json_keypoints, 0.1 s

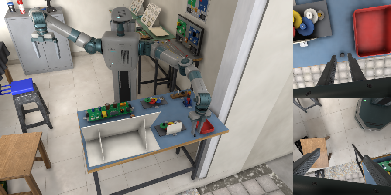R 405 -446 343, 0 0 -100, 0 100 0, 128. L 747 564 42, 0 0 -100, -40 92 0, 32. Base. Camera 1703 266 1013, -80 -2 -60, -5 100 3
{"right": {"points": [405.3, -446.0, 463.2, 405.0, -519.9, 343.1, 405.1, -371.9, 343.3]}, "left": {"points": [747.2, 563.5, 161.7, 736.9, 587.5, 41.7, 757.8, 539.6, 41.7]}, "base": [0.0, 0.0, 0.000]}

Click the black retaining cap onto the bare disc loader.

{"right": {"points": [405.0, -445.9, 463.3, 404.9, -519.7, 343.2, 404.9, -371.7, 343.4]}, "left": {"points": [747.3, 564.2, 153.6, 737.0, 588.2, 33.6, 757.9, 540.2, 33.7]}, "base": [0.1, 0.0, 0.000]}
